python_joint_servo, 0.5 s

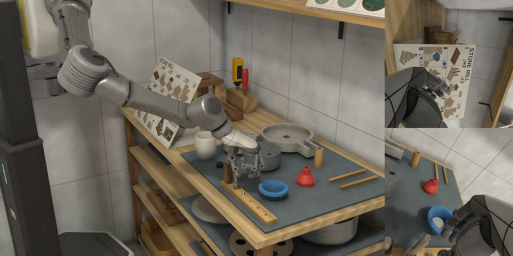R joints -39 62 7 95 30 -34 58, 278 -768 899, 1 1 -100, 72 -70 0, 20, tips 16 32 134, 26 68 135, 6 68 135, -11 43 71. L joints -41 13 -15 132 102 -39 40, 294 62 1035, 20 -85 49, -84 11 53, 104, tips 9 10 133, 25 -112 135, 6 -113 135, -11 -113 131. Torso joints 888. Base. Camera -582 -1577 1520, 59 72 -37, 76 -65 -3
right.servo_j([-0.687, 1.074, 0.120, 1.662, 0.517, -0.585, 1.020])
right.gripper.move(0.020)
right.move_thumb(0.016, 0.032, 0.134)
right.move_index(0.026, 0.068, 0.135)
right.move_middle(0.006, 0.068, 0.135)
right.move_ring(-0.011, 0.043, 0.071)
left.servo_j([-0.713, 0.233, -0.264, 2.302, 1.773, -0.687, 0.704])
left.gripper.move(0.104)
left.move_thumb(0.009, 0.010, 0.133)
left.move_index(0.025, -0.112, 0.135)
left.move_middle(0.006, -0.113, 0.135)
left.move_ring(-0.011, -0.113, 0.131)
torso.move(0.888)
base.move(0.000, 0.000, 0.000)

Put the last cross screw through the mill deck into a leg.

right.servo_j([-0.630, 1.017, 0.080, 1.598, 0.469, -0.578, 1.008])
right.move_thumb(0.015, 0.032, 0.134)
left.servo_j([-0.713, 0.233, -0.264, 2.301, 1.774, -0.688, 0.703])
